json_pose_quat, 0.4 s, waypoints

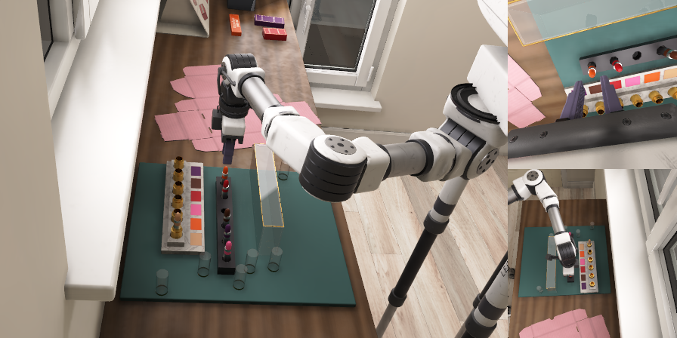R 691 -168 925, 1 1 -100, -1 100 1, 26. Base. Camera 803 848 1723, -14 -76 -63, -99 7 13
{"arm": {"position": [0.691, -0.168, 0.925], "rotation": [0.006, -0.003, 1.000, 0.004], "gripper": 0.026}, "base": [0.000, 0.000, 0.000]}

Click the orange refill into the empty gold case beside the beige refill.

{"arm": {"position": [0.690, -0.167, 0.865], "rotation": [0.005, -0.002, 1.000, 0.003]}}
